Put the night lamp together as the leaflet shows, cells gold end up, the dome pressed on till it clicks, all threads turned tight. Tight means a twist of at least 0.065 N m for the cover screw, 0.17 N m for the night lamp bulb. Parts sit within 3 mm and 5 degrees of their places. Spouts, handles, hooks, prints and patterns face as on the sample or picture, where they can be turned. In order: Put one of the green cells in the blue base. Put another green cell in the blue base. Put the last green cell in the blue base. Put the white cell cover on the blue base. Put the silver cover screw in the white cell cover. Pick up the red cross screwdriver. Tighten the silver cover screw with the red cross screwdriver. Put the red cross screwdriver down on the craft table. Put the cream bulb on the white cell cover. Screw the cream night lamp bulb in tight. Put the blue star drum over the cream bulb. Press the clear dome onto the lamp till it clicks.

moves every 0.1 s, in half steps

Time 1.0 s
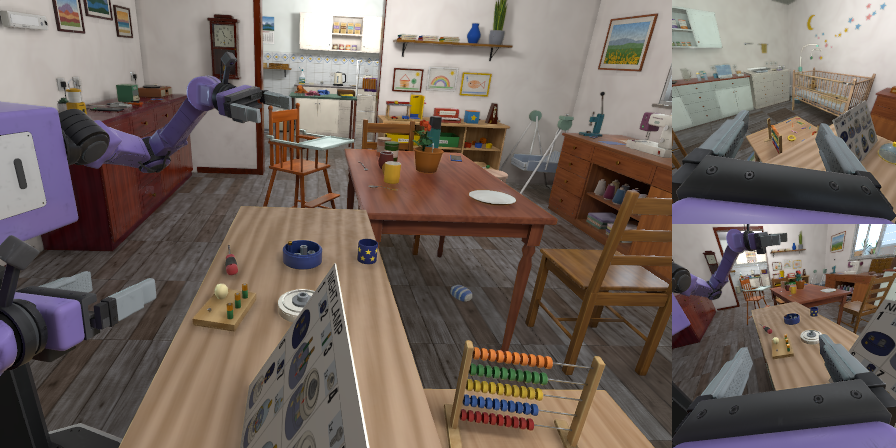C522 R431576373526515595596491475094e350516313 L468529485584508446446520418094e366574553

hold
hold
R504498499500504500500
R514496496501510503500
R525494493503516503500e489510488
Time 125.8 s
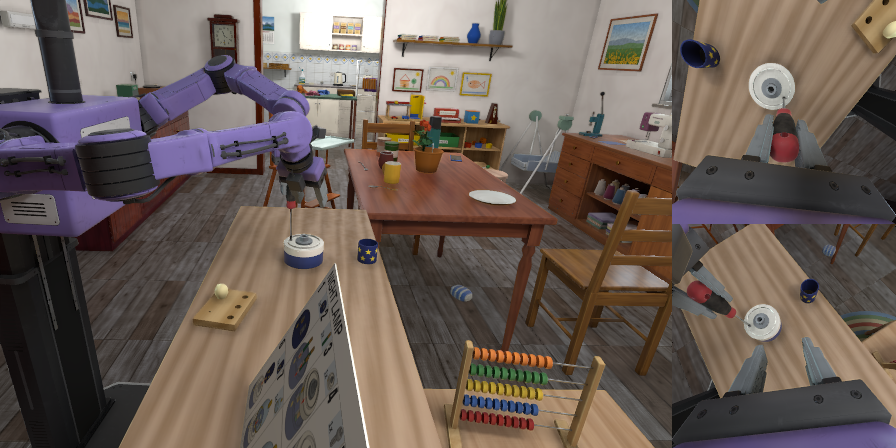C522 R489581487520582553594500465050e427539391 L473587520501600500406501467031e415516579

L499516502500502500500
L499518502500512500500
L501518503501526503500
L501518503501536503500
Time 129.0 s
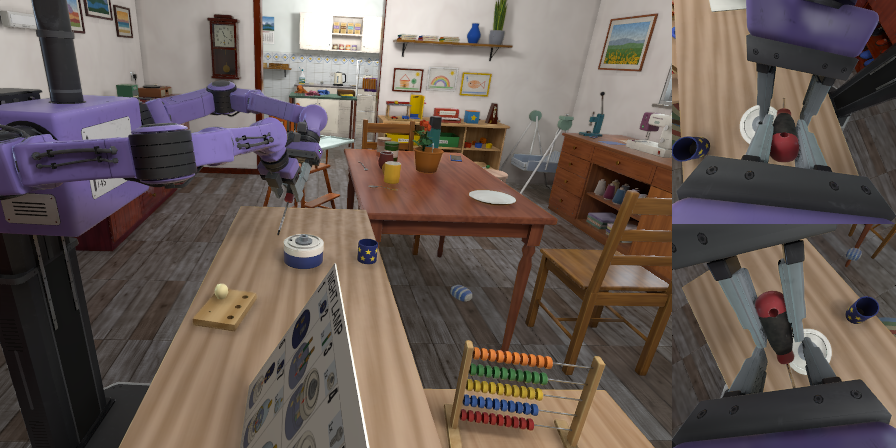C522 R472591523520583553594500465050e433540415 L473585526479578442406500534031e410534595

hold
R500500500500500500460
R500500500500500500460
R500500500500500500460
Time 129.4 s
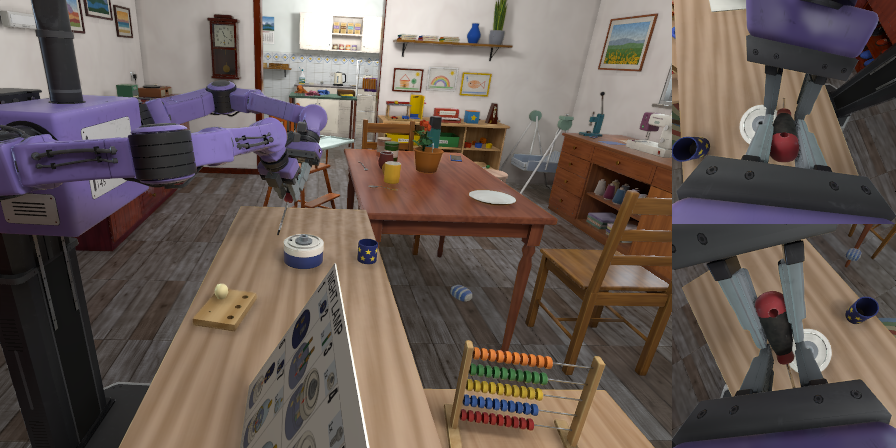C522 R472591523520582553594500465027e433540415 L473585526479578442406500534031e410534595

R498500499500500500490
R498500499500500500490
R500500500500500500490
R500500500
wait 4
L500498500500500500519
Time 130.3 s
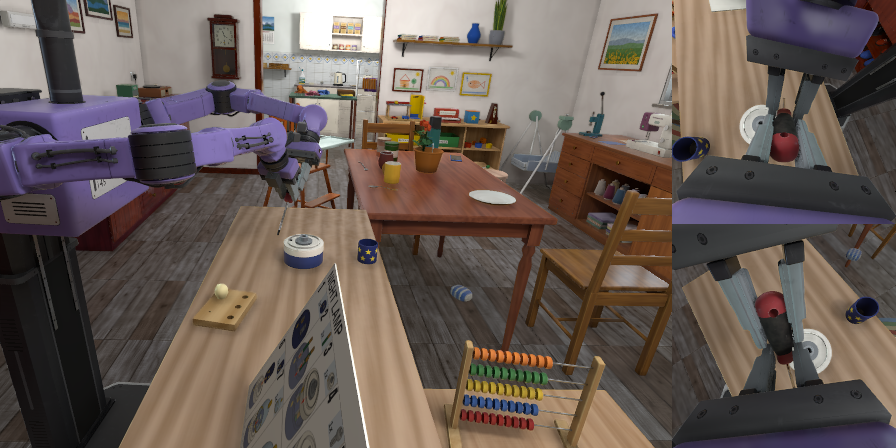C522 R472591523520582553594500465027e433540415 L473585526479578442406500534033e410534595

hold
hold
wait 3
L505482512
L510460528
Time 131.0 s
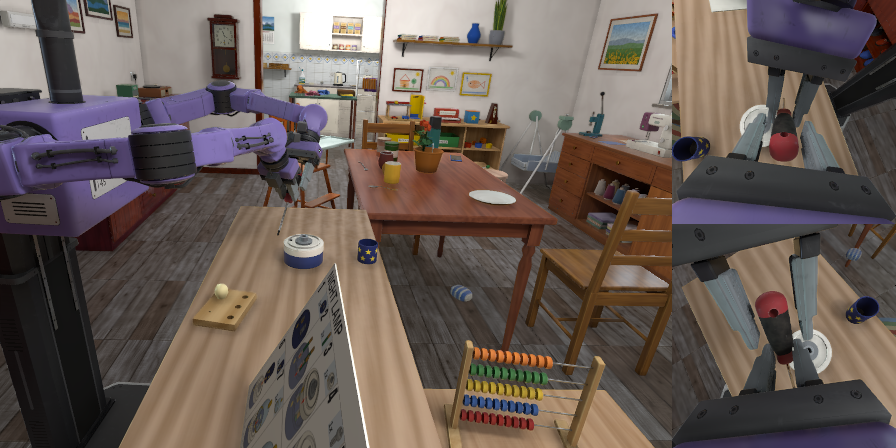C522 R472591523520583553594500465027e433540415 L473585527479578442406500534050e410534595

L518436550
L519428567
L516442584
R498500499500502500500 L510466595
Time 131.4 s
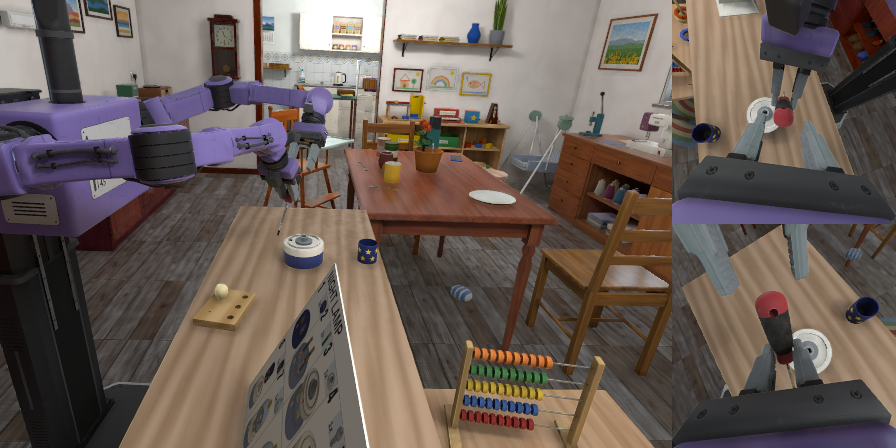C522 R472591523520582553594500465027e433540415 L477573538479578441406500534050e408531595

R493506496501512509500 L504486587
R485514493501522517500 L502496568
R480518492503530524500 L499500537
R476520490502534526500
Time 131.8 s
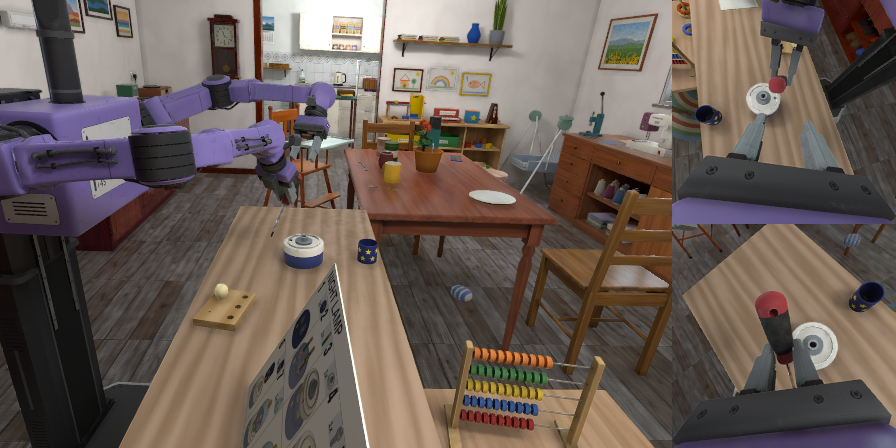C522 R470593522519584552589508454027e433540414 L477571551479578441406500534050e406530597

R474520490502536526500
R476522490501536525500
R475522492501534525500
R477522493501534525500
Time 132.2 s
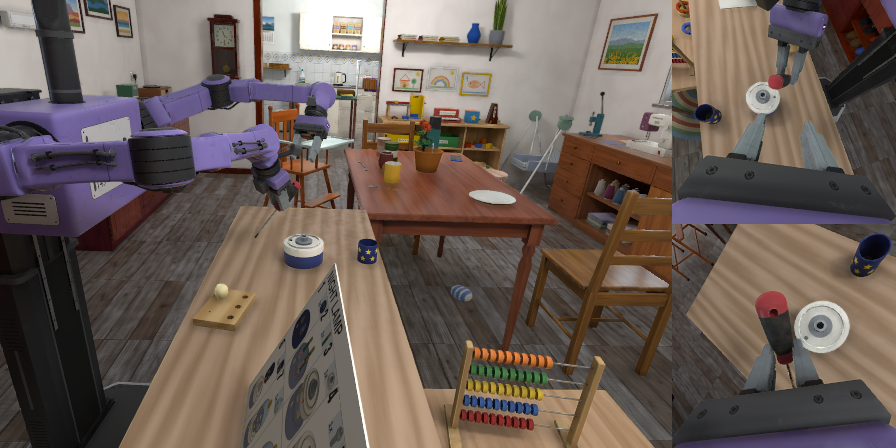C522 R466596521516586549576521438027e433541414 L477571552479578442406500534050e406530597

R476520490501536525500
R476520488501536525500
R476520490501536525500
R478520491501536523500
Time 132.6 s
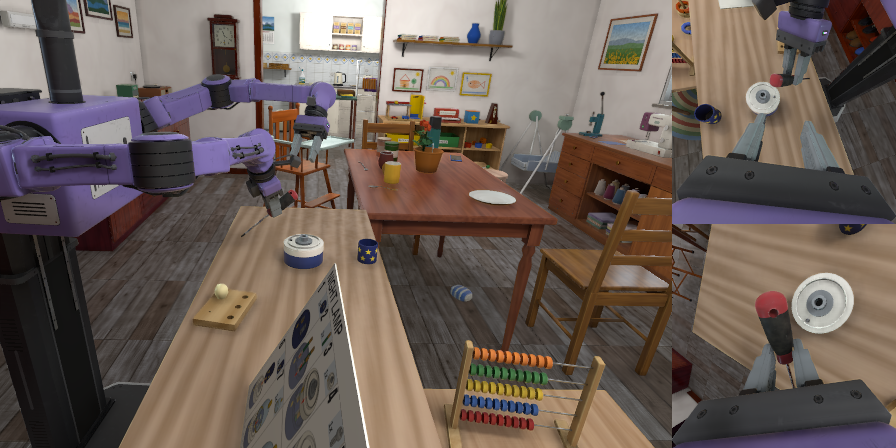C522 R461601519513588546552533422027e433543413 L477571552479578442406500534050e406530597

R477520493499538523500
R476520490499538523500
R475520492499536523500
R476520490497536522500
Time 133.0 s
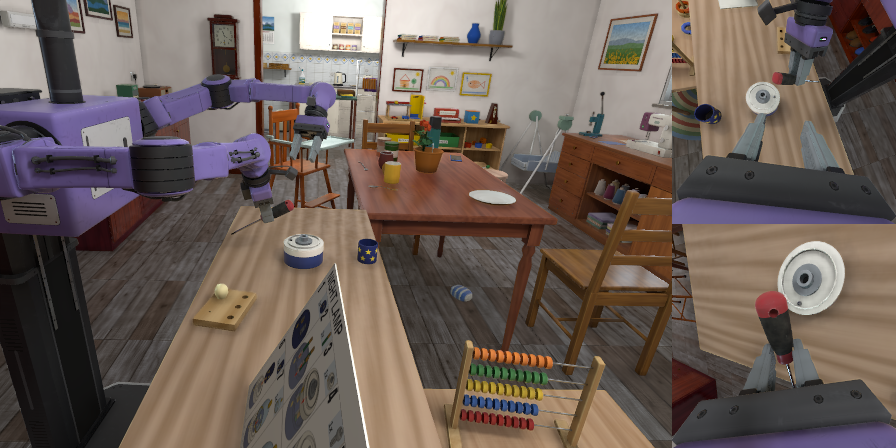C522 R457605517510590543527539412027e433545413 L477571552479578442406500534050e406530597

R476520490497536522500
R476520490497538522500
R477520493497538522500
R477520493497538522500
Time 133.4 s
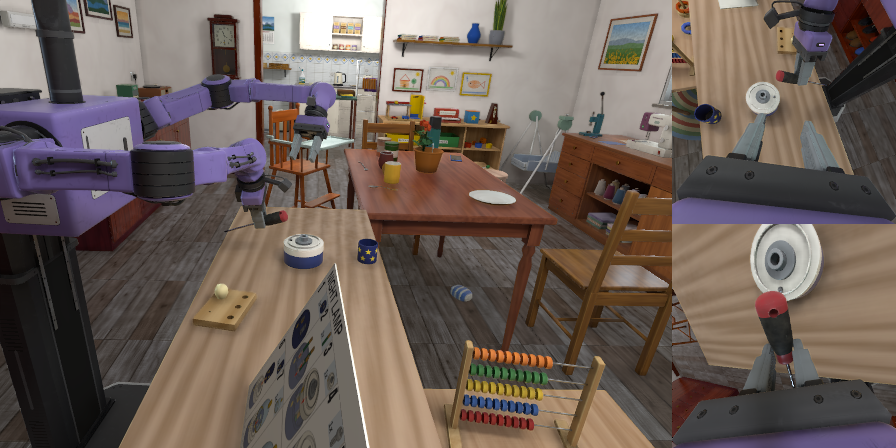C522 R453608516507592540503539408027e433547413 L477571552479578442406500534050e406530597

R475520492498538520500
R476520490496538520500
R476520490496538520500
R476520490496538520500
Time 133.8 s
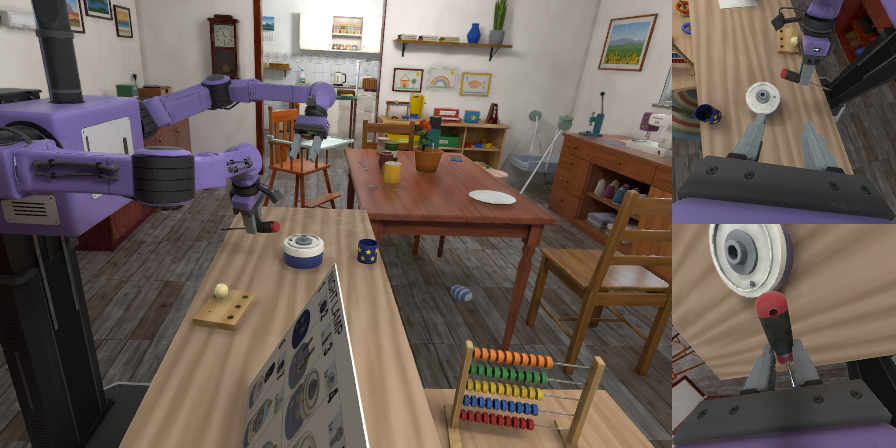C522 R449612514504593536475536410027e433549413 L477571552479578442406500534050e406530597

R476520490496538520500
R478520491496538520500
R478520491494540519500
R477520493495540517500
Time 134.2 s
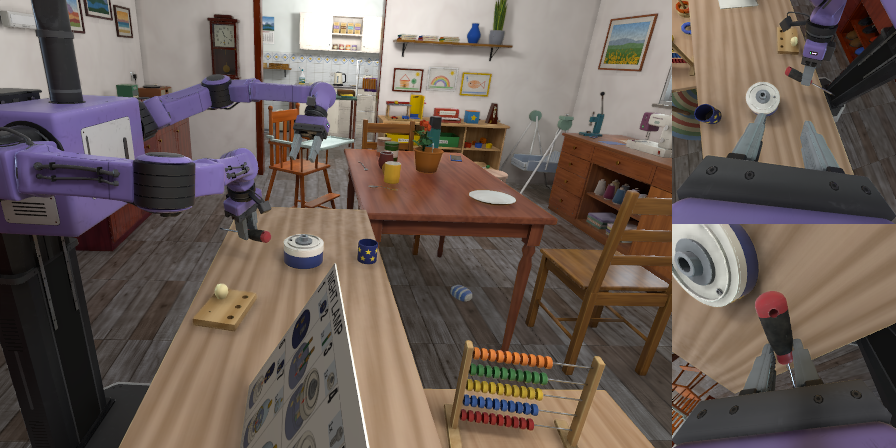C522 R444617513501595532446528420027e433551413 L477571552479578442406500534050e406530597

R475520492495540517500
R476522490495538517500
R476522490495538517500
R476522490493540517500
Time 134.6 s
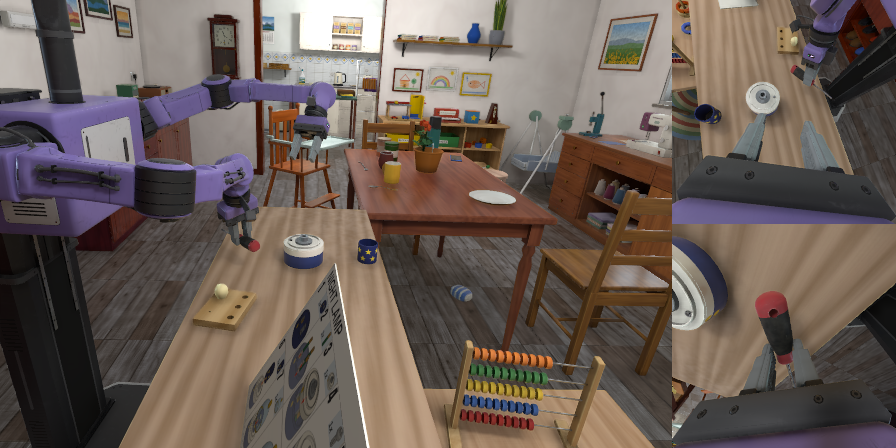C522 R440621511498596529426518436027e433554413 L477571552479578442406500534050e406530597

R476524490493540517500
R476526490493540517500
R478530491493540517500
R478534491493538515500
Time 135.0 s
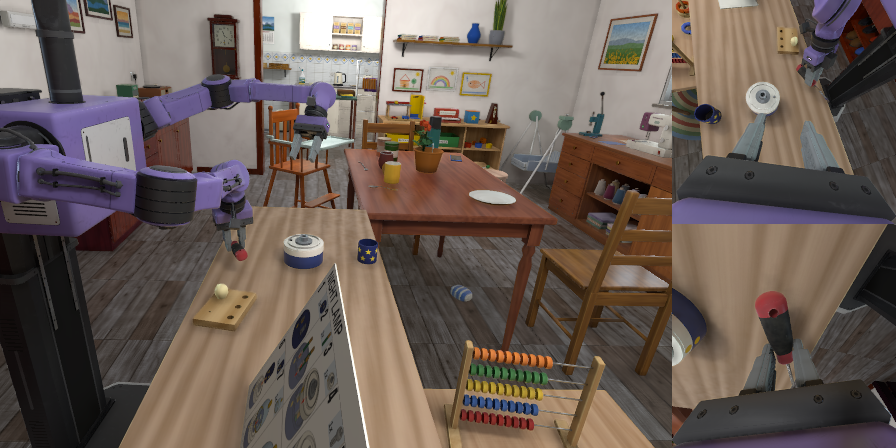C522 R436625510496596526412508454027e433558413 L477571552479578442406500534050e406530597

R481540494495530511500
R487542496496520507500
R494534498
R499524497
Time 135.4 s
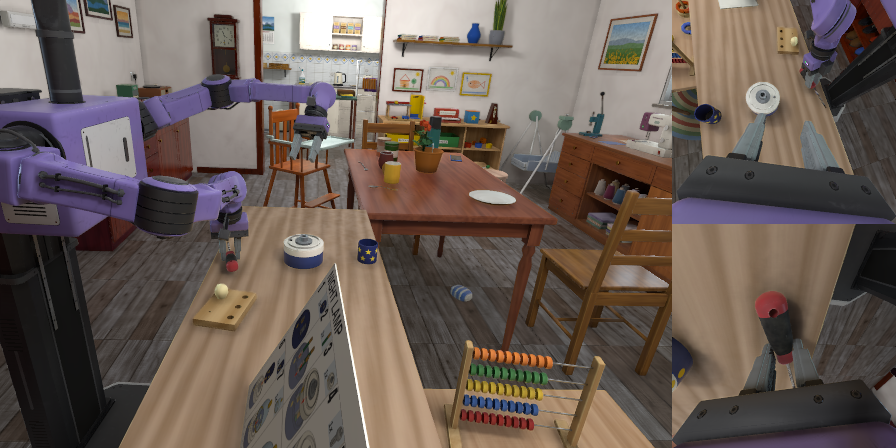C522 R433633509493597523404500471027e432562414 L477571552479578442406500534050e406530597

R500514500
R500510500
R500506500
hold
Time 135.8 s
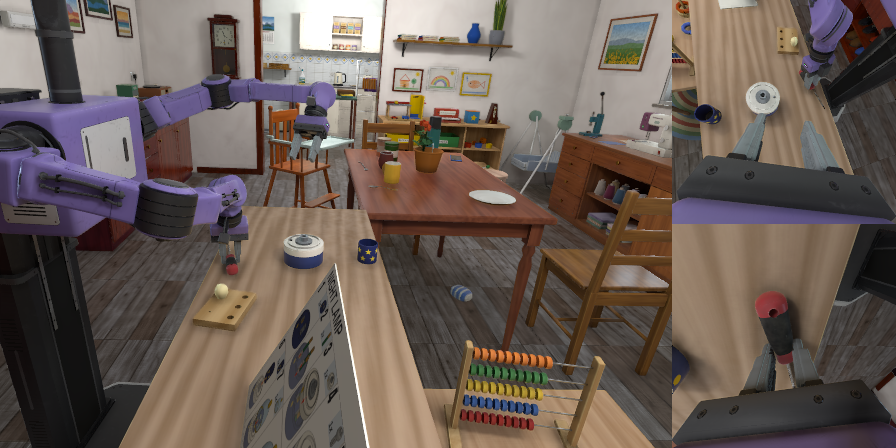C522 R433635509494597523404501471027e432563414 L477571552479578442406500534050e406530597

hold
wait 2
R500500500
hold
hold
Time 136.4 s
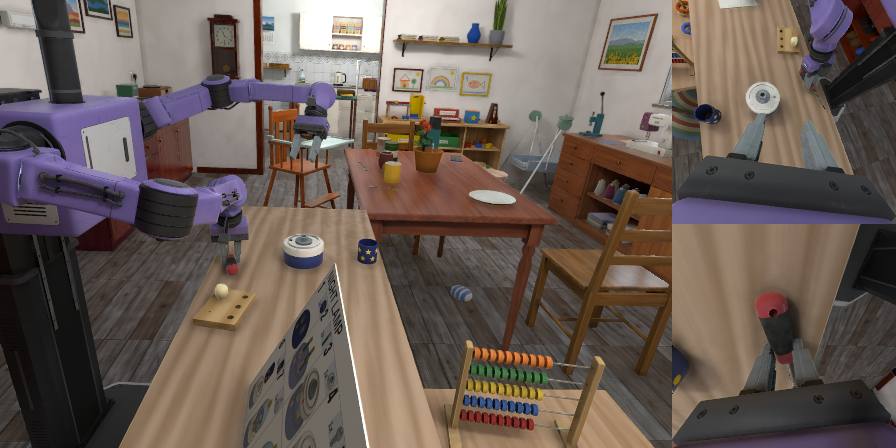C522 R433635509493597523404500471027e432563414 L477571552479578442406500534050e406530597

hold
R500500500500500500519
hold
hold
hold
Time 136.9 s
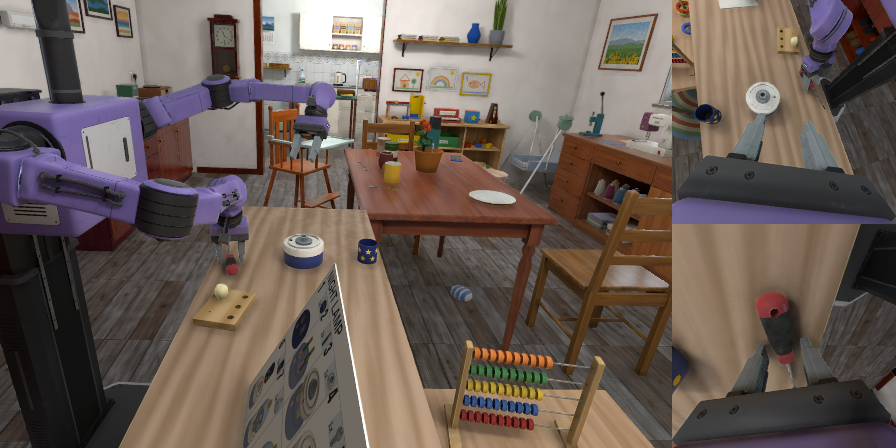C522 R433635509493597523404500471046e432563414 L477571552479578442406500534050e406530597

hold
hold
R500474500 L490512478507494504504
R504450495 L481524454512486508500
R523428472498496493500 L471536430520478510500
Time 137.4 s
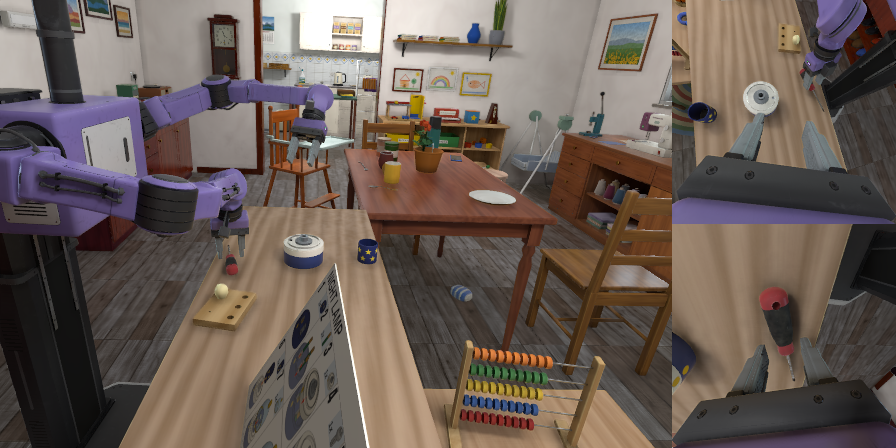C522 R433629508494597523404501471046e432561413 L475574547479580444405496529054e405530598

R543424442497492489500 L467542418522472511500
R562428421495488484500 L463546409524468512500
R572438411493488481500 L464548407524466512500
R575444408491486481500 L464548407524466512500
